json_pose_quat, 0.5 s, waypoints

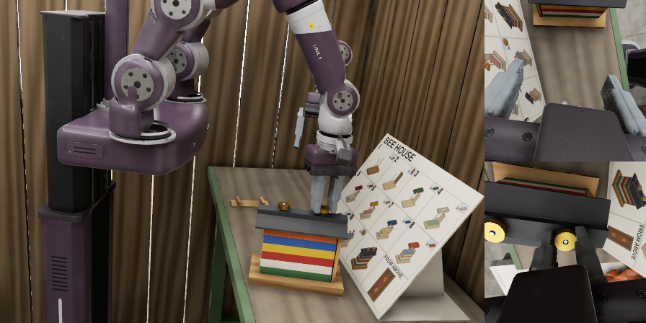R 436 -172 176, 0 1 -100, 95 32 1, 25. L 428 1 250, -7 -46 -88, -99 16 -1, 94. Base. Camera 321 -1108 555, -6 95 -31, 99 9 9
{"right": {"position": [0.436, -0.172, 0.176], "rotation": [0.000, -0.583, -0.812, -0.004], "gripper": 0.025}, "left": {"position": [0.428, 0.001, 0.250], "rotation": [0.181, 0.629, -0.739, 0.159], "gripper": 0.094}, "base": [0.000, 0.000, 0.000]}

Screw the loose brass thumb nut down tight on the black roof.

{"right": {"position": [0.436, -0.172, 0.175], "rotation": [0.002, -0.921, -0.389, -0.004], "gripper": 0.000}, "left": {"rotation": [0.180, 0.629, -0.739, 0.158]}}
